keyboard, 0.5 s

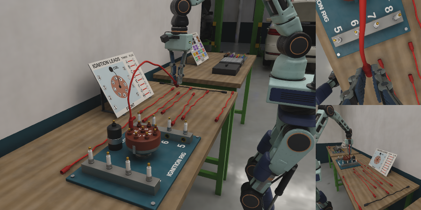R 78 267 1000, -3 100 -4, -86 -1 51, 14. Base. Camera 1328, 0 36 93, 100 0 0

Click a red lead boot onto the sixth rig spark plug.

> a23 f51 s54 k32 q9 j14 x14
